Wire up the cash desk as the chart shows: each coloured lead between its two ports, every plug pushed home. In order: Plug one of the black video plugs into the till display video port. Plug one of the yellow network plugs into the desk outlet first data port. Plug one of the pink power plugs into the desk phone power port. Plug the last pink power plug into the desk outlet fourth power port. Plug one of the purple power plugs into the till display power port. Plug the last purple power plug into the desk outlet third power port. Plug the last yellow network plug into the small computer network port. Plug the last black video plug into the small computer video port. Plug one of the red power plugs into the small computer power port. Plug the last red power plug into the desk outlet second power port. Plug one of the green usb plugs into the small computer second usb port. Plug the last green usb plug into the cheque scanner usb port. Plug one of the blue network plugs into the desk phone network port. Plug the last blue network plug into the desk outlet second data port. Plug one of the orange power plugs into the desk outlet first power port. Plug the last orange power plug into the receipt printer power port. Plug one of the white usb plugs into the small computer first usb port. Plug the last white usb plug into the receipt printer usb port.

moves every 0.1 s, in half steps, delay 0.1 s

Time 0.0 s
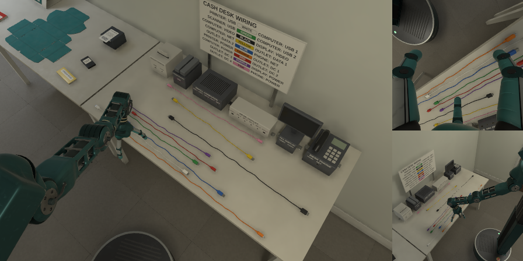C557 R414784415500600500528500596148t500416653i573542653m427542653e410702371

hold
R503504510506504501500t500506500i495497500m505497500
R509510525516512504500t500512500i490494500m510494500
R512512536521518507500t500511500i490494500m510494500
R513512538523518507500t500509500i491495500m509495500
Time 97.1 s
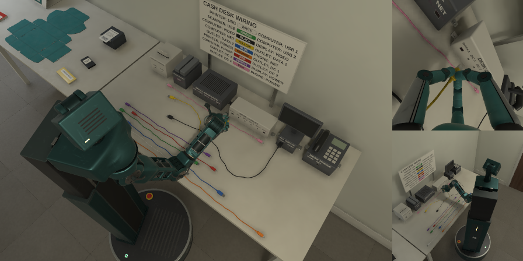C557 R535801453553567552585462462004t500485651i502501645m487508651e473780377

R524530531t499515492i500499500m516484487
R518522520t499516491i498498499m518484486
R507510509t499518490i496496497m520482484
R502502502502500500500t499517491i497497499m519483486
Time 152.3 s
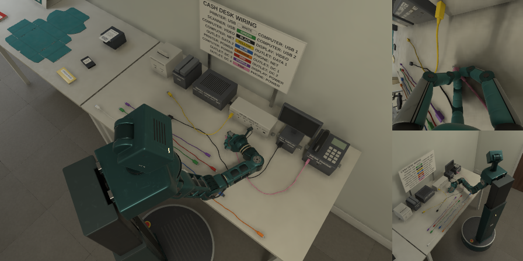C557 R538815434464567565533574442001t500499645i511506651m488507651e508782355

R498488502i476488483m523488484
R500474502i476488483m523488484
R500460500i476488483m524488484
R500448498i476488483m524488484
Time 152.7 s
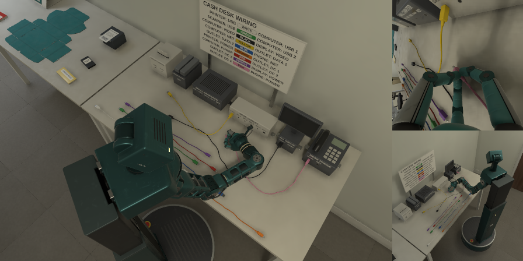C557 R538812435464567565533574441001t500499645i511506651m488507651e507783355

R502442498500506500500i476488483m524488484
R506450497500518500500t500503499i476488483m524488484
R511464495502528500500i476488483m524488484
R517474492502534500500i475488483m524488484
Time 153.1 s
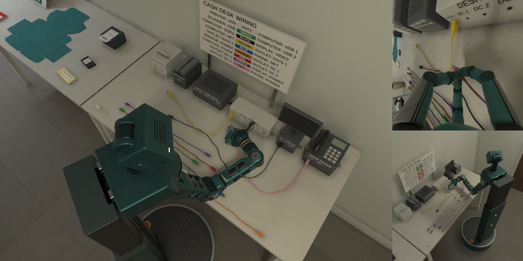C557 R539802434467567566530574440001t500499646i511506651m488507651e506784353

R523480491500536500500i475488482m524489483
R528488489500536500500i475488482m524489483
R530494490500536500500i475489482m524489483
R532496490500536500500i475489482m524489483
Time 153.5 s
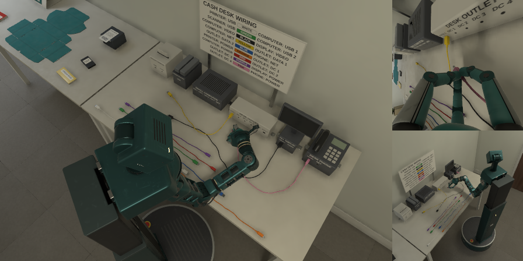C557 R545798432487567573511574434001t500499646i511506651m488507651e498788349

R532498490500536500500i475489482m525489483
R532500490500536498500i475489482m525489483
R531502492500536498500i475489482m525489483
R529502494500536500500i475489482m525489483
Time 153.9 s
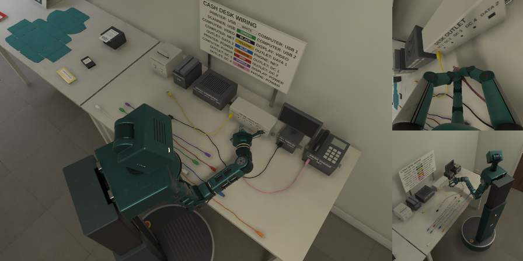C557 R551797431504567574496574433001t500499646i511506651m488507651e492790346

R531504496502536500500i475489482m525489483
R531506498500536500500i475489482m525490483
R530508502500534500500i474489482m525490483
R529512508500536500500i474490482m525490483
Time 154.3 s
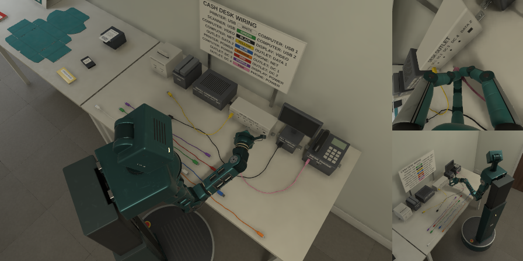C557 R558798430523567570478574437001t500499646i511506651m488507651e487791344

R527516511500536500500i474490482m525490483
R522518517500536498500t500502499i474490482m525490483
R522518521500534498500i474490482m525490483
R521522527500522498500i474490482m525490483
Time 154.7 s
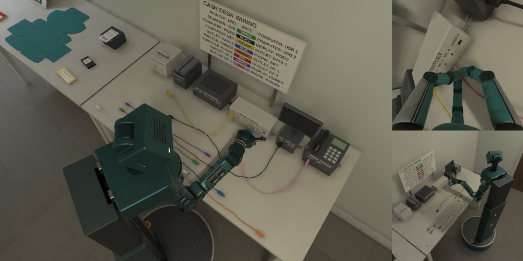C557 R565802432542567561461574445001t500499646i511506651m488507651e485791346

R524524529i474490482m526490483
R518520520i474490482m526490483
R509510509i474490482m526490483
R501502504i474490482m526490483
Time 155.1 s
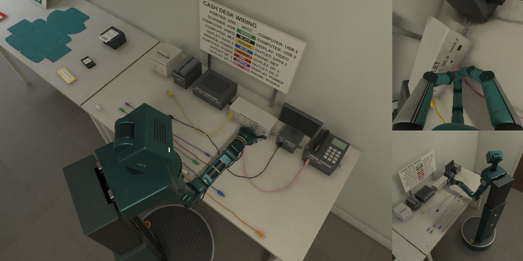C557 R569806437547567558458575448001t500499646i511506651m488507651e487790349

R500500500i474490482m526490483
Ri474490482m526490483
Rt500501500i473490482m526490483
Ri473490481m526490482
Rt500501499i473490481m526490482
Ri473490481m526490482
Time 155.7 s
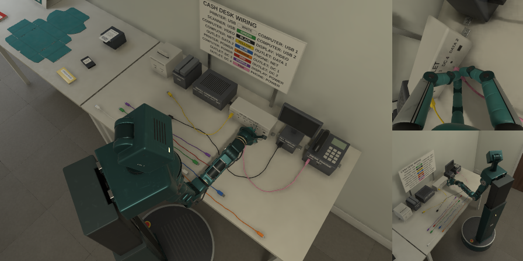C557 R570806437547567558458575448001t500499646i511506651m488507651e488790350

Ri473490482m526491483
Ri474491482m525491483
R504502502504500497500t500501500i474491482m526491483
R508504503507500493500i473491482m526491483
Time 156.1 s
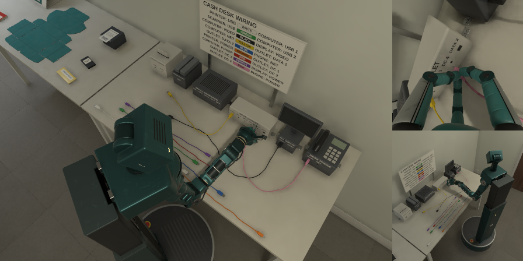C557 R570806437547567558458575448001t500498646i511506651m488507651e488790350

R510506503i474491482m526491483
R507502505i474491482m526491483
R505500505i473491482m526491483
R505498507i473491482m526491483
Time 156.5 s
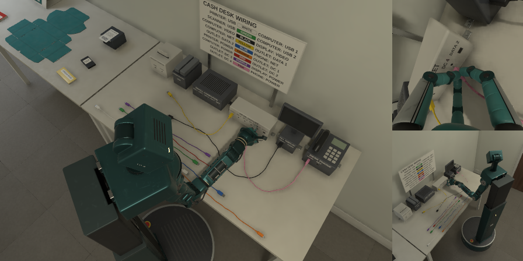C557 R571807438549563560461577450001t500498646i511506651m488507651e488790350

Ri473491482m526491483
R503498504i474491482m526491483
R503500504i473491482m526491483
R505500507i473491482m526491483
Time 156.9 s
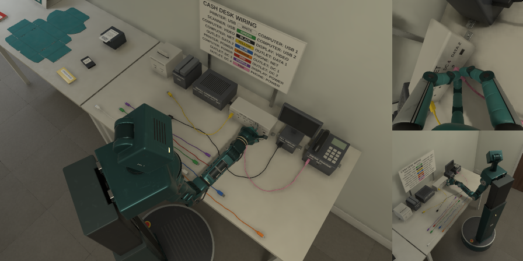C557 R572807439549563560461577450001t500498646i511506651m488507651e489790351

Ri473491482m526491483
Rt500500501i473491482m526491483
R501500504i473491482m526491483
Ri473491482m526491483
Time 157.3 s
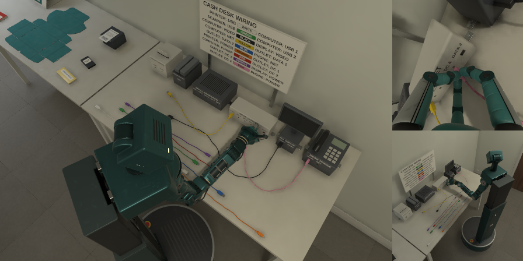C557 R572806439549563560461577450001t500499646i511506651m488507651e489790351

Ri473491481m526491482
R501502504t500503498i468488476m531488477
Rt500513490i460482461m540482462
Rt500514489i459481458m541481460
R503502506t500514490i459481458m541481460
R505504511t500513491i459481458m541481459
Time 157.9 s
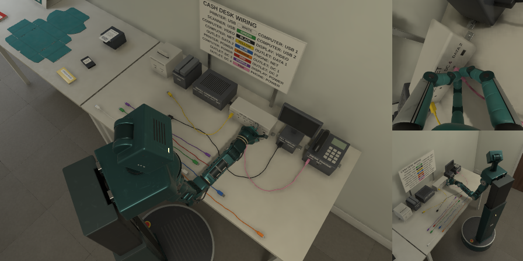C557 R572806440549563560461577451000t500500645i510506651m489506650e489790351

R506504513i459481458m541481459
R508506513t500512492i459481458m541481459
R510506515i458481458m541481459
R510506517i458481458m541481459
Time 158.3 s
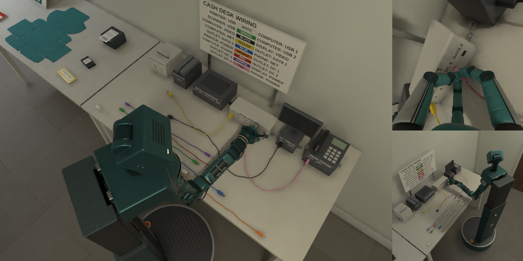C557 R573806440549563560461578451000t500500645i510506651m489506650e490789352

R512504518t500511493i458481458m541481459
R512506518t500517486i462478463m537479464
hold
hold
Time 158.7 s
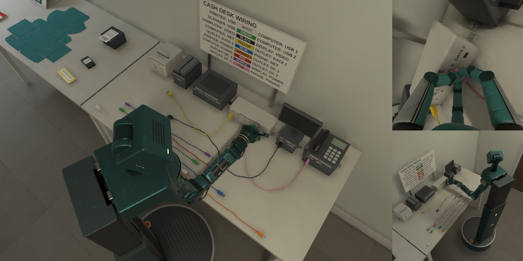C557 R574806441549563560461578451001t500501644i510506651m489506650e491789353

hold
R501504506t500508494i478487484m522488485
R498502502t500500501i499500500m501500500
R498502500t500499500i501500500m499500500
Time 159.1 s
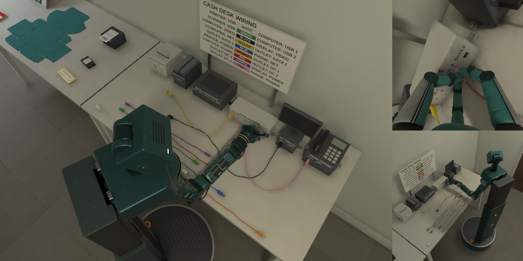C557 R574806441549563560461578451002t500502644i511506651m489507650e491789353

Rt500498500i501500500m499500500
R498502500t500497500i501500499m499500499
hold
R498500498
R497496496
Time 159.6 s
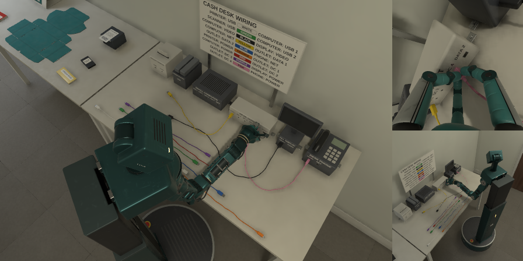C557 R573806441549563560461577450005t500499644i513508651m486508650e491789353

R491490489
R486484482i499499500
R477480473
R470478464t500494503i500500501m500500501
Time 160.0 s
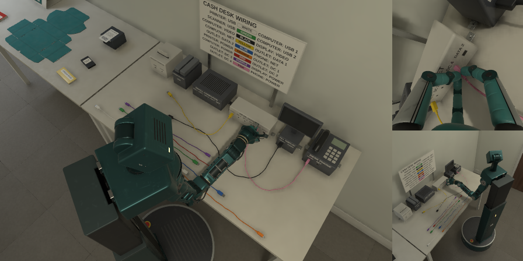C557 R572805440549563560461577450005t500498644i514508651m486508650e489790351

R478476465t500489506i502501501m499500502
R490476470t500488506m499501502
R498486484t500491504m499501501
Rt500494503i502501501
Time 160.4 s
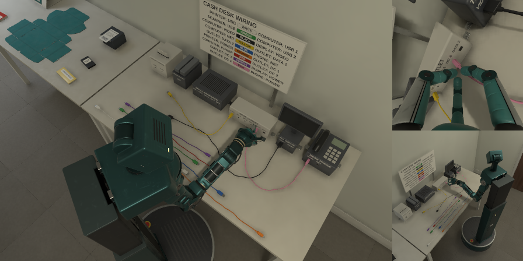C557 R567800432549563560461578451013t500489650i514508652m485508652e484791346

hold
Rt500498501
hold
Rt500499500
B500500497
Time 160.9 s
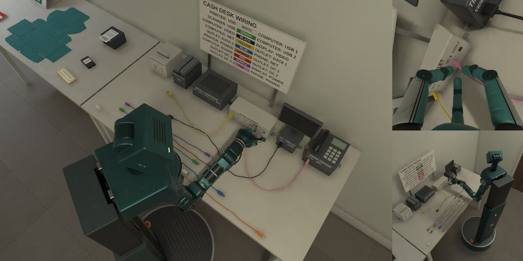C557 R567799431549563560461577450019t500482652i516509653m485509652e484791346

Rm499500500 B500500485
B500500467
R502498498 B500500451
R502498496 B500500439
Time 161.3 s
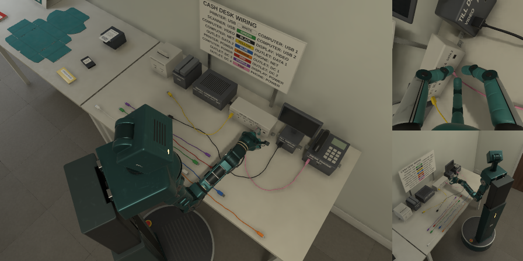C557 R574799424552563557458577453020t500482652i516509653m484509652e485791344

R502500496 B500500432
B500500429
B500500432
B500500439
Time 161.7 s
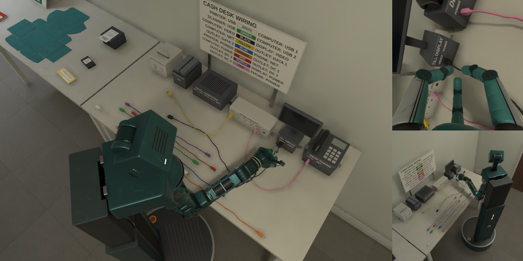C557 R589799402561563547450577461020t500482652i516509653m484509652e488791338

B500500450
B500500465
R500500502 B500500482
hold
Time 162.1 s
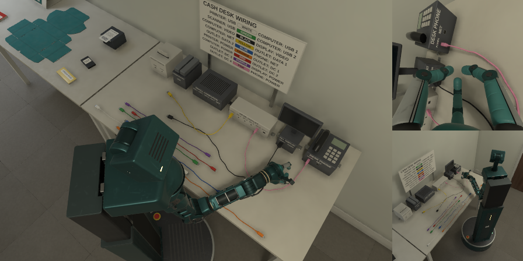C557 R600799379568563537445577469020t500482652i516509653m484509652e490791333

R498500504
hold
hold
hold
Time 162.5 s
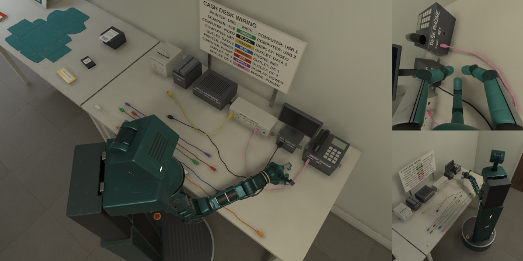C557 R600799380568563537445577469020t500482652i516509653m484509652e490791332

R477494509498498500500t500498500i502501500m498501500
R449488520494496501500
R428488529484490502500t500498500
R417492534475484503500
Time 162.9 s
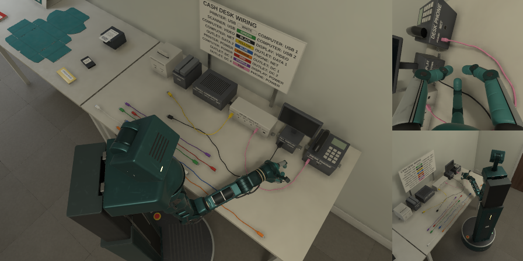C557 R593798382567565536445576466023t500480652i517510653m483510652e486792332

R415496535469480502500
R413498535469480504500
R413500535469480504500
R411500537469480504500
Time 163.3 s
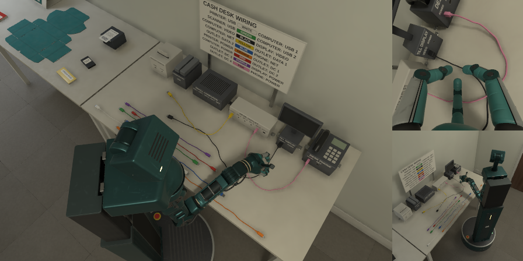C557 R577797388562572531449567446024t500479652i518510653m482510652e479793330

R411500537467480504500
R408498539469480504500
R408500539469478502500
R406500538469478502500
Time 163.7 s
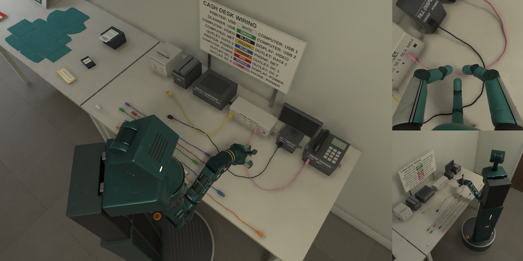C557 R557797396557579521457551425024t500479652i518510653m482510652e476793330

R404500540469480502500
R402500542469480502500
R402500542469480502500
R402500542467482502500
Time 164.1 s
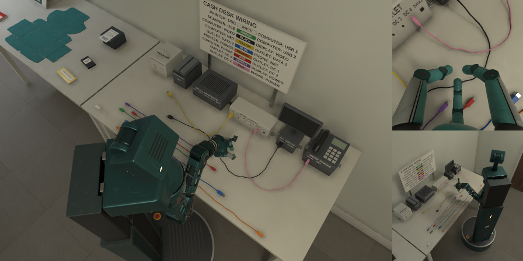C557 R537797404555583511470532410024t500479652i518510653m482510652e477793333

R400500542468486500500
R400500542466488500500
R406500540464492499500
R412500539464496497500
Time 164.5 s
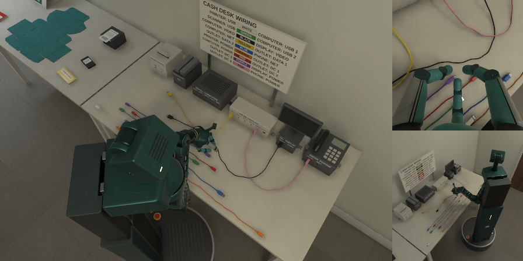C557 R513797413555583495481506402024t500479652i518510653m482510652e476791344

R425502535464500497500
R436504530464502495500
R446504525465504493500
R455504518465504493500
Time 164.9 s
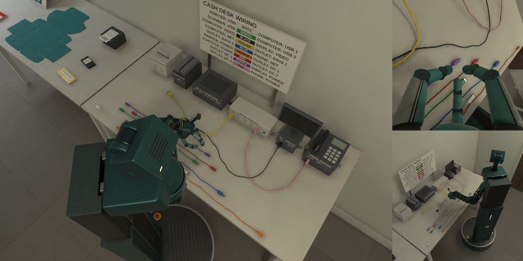C557 R498798419558577473480481404024t500479652i518510653m482510652e470786361

R472506513470504494500
R487508506478502495500
R496506501488502498500
hold
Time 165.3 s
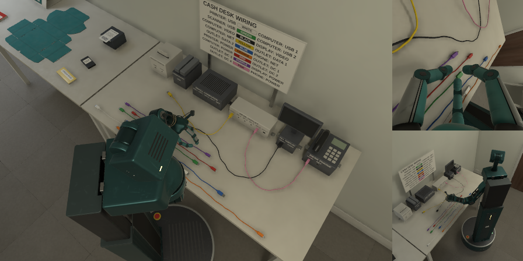C557 R493799421561567457477463410024t500479652i518510653m482510652e465781370

hold
hold
hold
R526512489
R551526476500502500500
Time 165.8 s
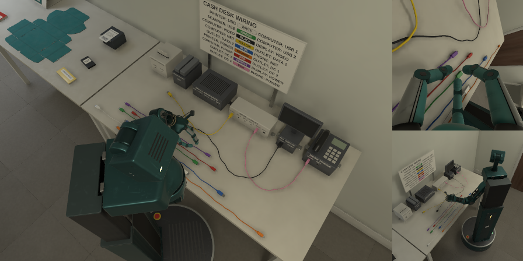C557 R493799421560567457477463410024t500479652i518510653m482510652e465781371

R569538466
R571546465500502500500
R554552473
R528552485
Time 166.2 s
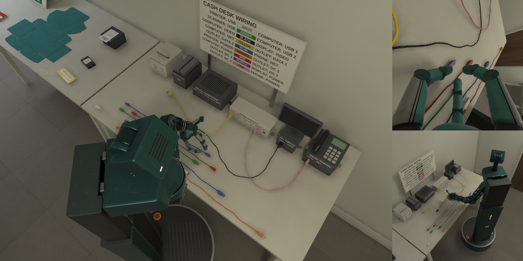C557 R505806415559567456475463411024t500479652i518510653m482510652e471785363

R509540495
R502522498
R500510500
R500506498t500502500i497498500m502499500
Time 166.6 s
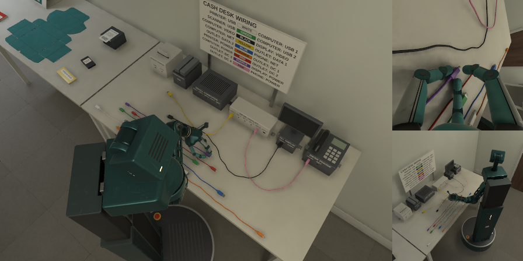C557 R509814413559567455475463411024t500479652i518510653m482510652e473787359

R498508498t500507501i495497500m507496501
Rm508495501
R500508498i495497500m504498501
Rt500501500i499499500m502499499
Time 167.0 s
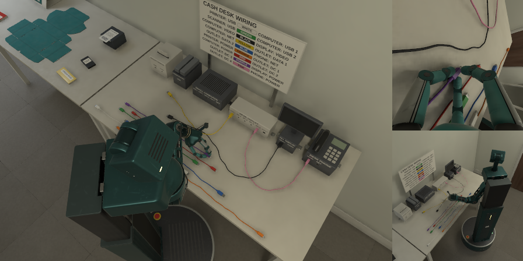C557 R509815413560567456475463410013t500486653i514508653m487508653e473787359

R502510498t500508496i490494494m511494493
Rt500515491i482490487m520488486
Rt500520488i478487483m526485481
Rt500519489i486492489
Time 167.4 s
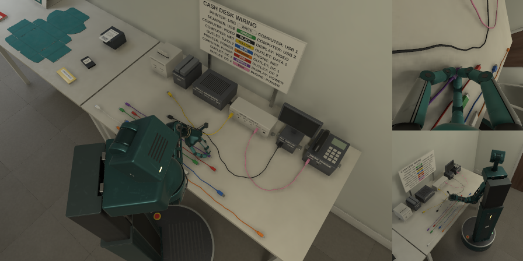C557 R509815413560567456475463410004t500488652i504502647m488507652e473787359

R500508498i487493491
Ri488493492m525486482
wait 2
R500502498
R500492498
R500478498
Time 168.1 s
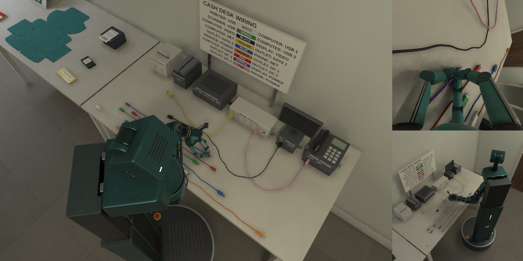C557 R509815413560567456475463410002t500488652i502501646m488507652e473787359

R500460498t500517491i492495495m522487485
R500444498500498500500t500513493i497498498m518489489
R506434499500494500500m518489489
R529440496500482500500m518488488
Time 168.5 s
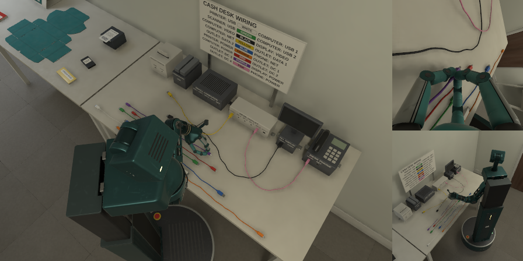C557 R509806413560567457477463410002t500487652i501501646m488507652e473786361

R554454489500470500500m518488488
R571474483500464500500t500515492i496497497m519487487
R579488482500464498500t500514492i497498498m518488488
R583496480500464498500m518488488
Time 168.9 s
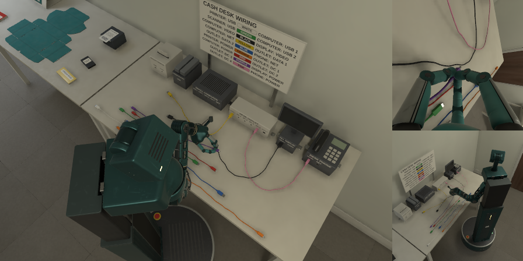C557 R521798411568568471496463407002t500487652i501501646m488507652e476788357

R583498482500462500500m518488488
R583500482500462500500m518488488
R585500483500462498500m518487488
R585500481500462498500m518487488
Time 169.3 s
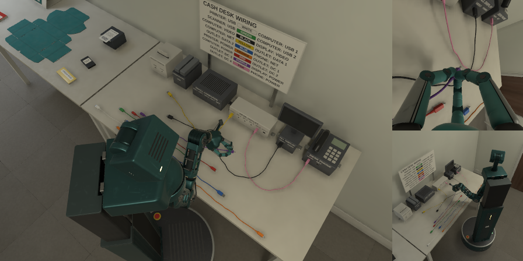C557 R539797408573567490521463409002t500487652i501501646m488507652e481790348

R583500480500462500500m518487488
R583500482500462500500i497498499m518487488
R585500483500462498500m518487488
R585500483498464498500m518487488
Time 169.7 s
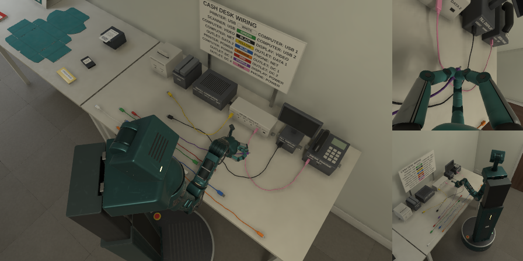C557 R555797405574567508542463417002t500487652i501501646m488507652e487791343

R583500482498464500500m518487488
R585500485500462500500t499514492m517486488
R585500483500462500500t499514492m517486488
R585500483500462500500t499514492m517486488
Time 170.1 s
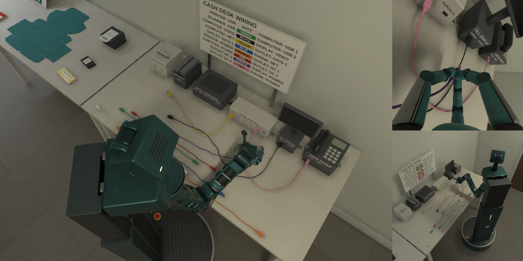C557 R575798401568567530565463434002t500487652i501501646m488507652e498788343

R585500485500464500500t499514492m517486488
R586502489500464500500t499514492m517486488
R585508495498462500500t499514492m517486487
R580520508498462500500t499515492i496498498m518485487
